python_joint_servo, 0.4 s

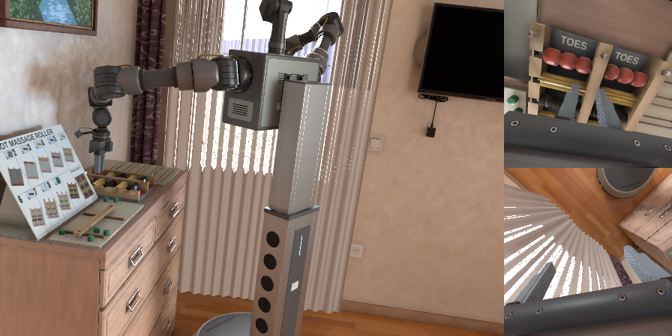R joints -12 132 2 133 -52 20 146, 345 -452 347, 0 0 -100, 0 100 0, 110. L joints 76 50 -96 82 -71 -7 -22, 528 428 83, 1 1 -100, 59 -81 0, 28. Torso joints 893. Base. Camera -1060 1475 601, 60 -76 -24, -76 -64 11
right.servo_j([-0.212, 2.303, 0.032, 2.322, -0.899, 0.358, 2.542])
right.gripper.move(0.110)
left.servo_j([1.329, 0.874, -1.683, 1.436, -1.246, -0.130, -0.389])
left.gripper.move(0.028)
torso.move(0.893)
base.move(0.000, 0.000, 0.000)

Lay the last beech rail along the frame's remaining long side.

right.servo_j([-0.213, 2.302, 0.030, 2.318, -0.899, 0.358, 2.539])
left.servo_j([1.252, 1.126, -1.629, 1.751, -1.247, -0.207, -0.058])
left.gripper.move(0.026)
